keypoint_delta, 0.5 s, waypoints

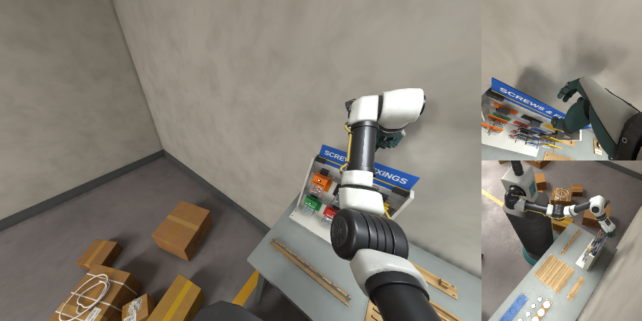R 442 318 467, 5 100 4, 73 -6 69, 43, tips 15 18 124, 24 76 126, 6 76 125, -10 40 65, -21 39 59. Base. Camera 751, 0 60 80, 100 0 0

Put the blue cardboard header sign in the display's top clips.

R472469468496500497503499503t500498500i500501500m500501500r500500500l500500499 B500500500
